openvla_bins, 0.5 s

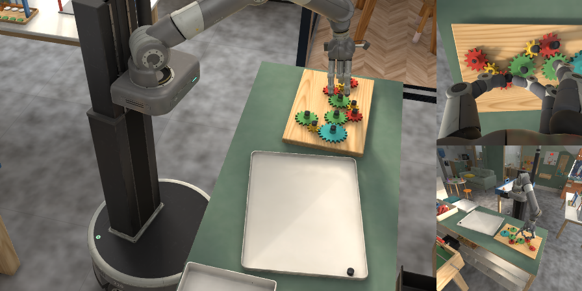R 482 -259 2127, 18 79 58, -34 61 -72, 12, tips 0 -20 158, 30 95 176, 0 15 160, -30 96 176. Base. Camera 1350, 0 -74 -67

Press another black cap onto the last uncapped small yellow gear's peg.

137 124 170 127 119 119 0 128 128 128 128 128 128 128 128 128 128 128 128 128 128 128
